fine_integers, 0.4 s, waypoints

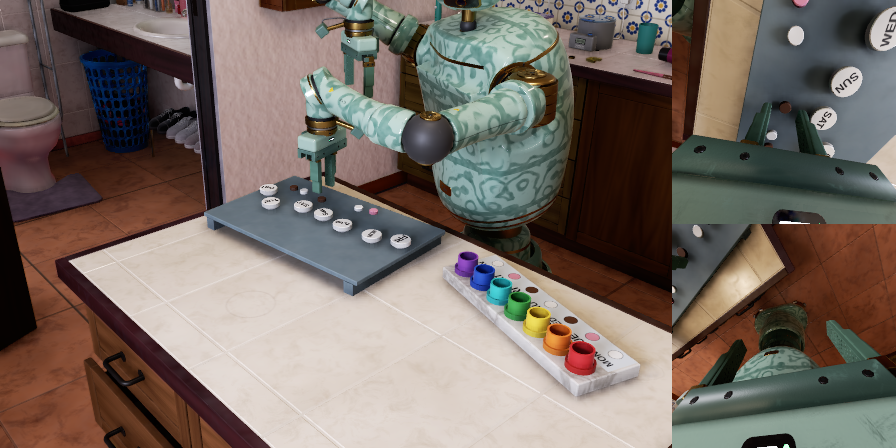R 355 -97 224, 0 0 -100, 0 -100 0, 110. L 510 95 75, -1 0 -100, 84 55 -1, 34. Base. Camera 974 1478 701, -30 -84 -44, -94 34 -1
35458,-9710,22442,31405,11,-29,11000,51008,9486,7503,-14876,-27595,48,3443,0,0,0

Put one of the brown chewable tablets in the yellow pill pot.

35445,-9670,22442,31408,11,-32,11000,51481,9299,4952,-14899,-27629,91,3443,-5,16,-2
